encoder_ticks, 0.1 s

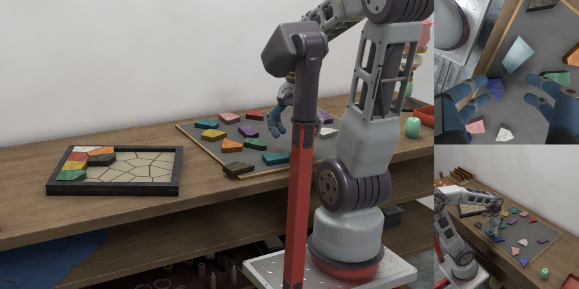R joints 4 -16 137 1 60 -36, 582 -18 67, 0 1 -100, 86 52 0, 61, tips 19 -39 140, 18 39 139, -18 38 139, -18 -38 139. Torso joints 176. Camera -587 785 620, 83 -41 -38, -44 -90 1
2099,1865,3602,2057,2728,1639,61,19,-39,140,18,39,139,-18,38,139,-18,-38,139,176

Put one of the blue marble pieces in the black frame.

2175,1863,3626,2050,2706,1488,61,19,-38,139,18,38,139,-18,38,139,-18,-38,139,176
